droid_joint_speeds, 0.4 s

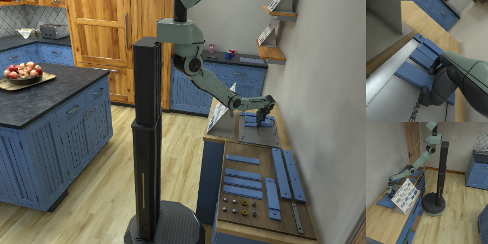R joints -37 46 39 26 -65 -54, 591 499 28, -2 -8 -100, 10 99 -9, 25, tips 22 25 129, 22 85 130, 8 54 76, -13 51 67. Torso joints 734. Base. Camera 179 -1194 912, -8 87 -48, 99 12 6

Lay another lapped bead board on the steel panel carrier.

[0.00, -0.01, 0.05, -0.01, -0.04, 0.02, 0.91, 0.000, 0.000, 0.000, 0.000, 0.000, 0.000, 0.000, 0.000, 0.000, 0.000, 0.000, 0.000, -0.011, 0.000, 0.000, 0.000]
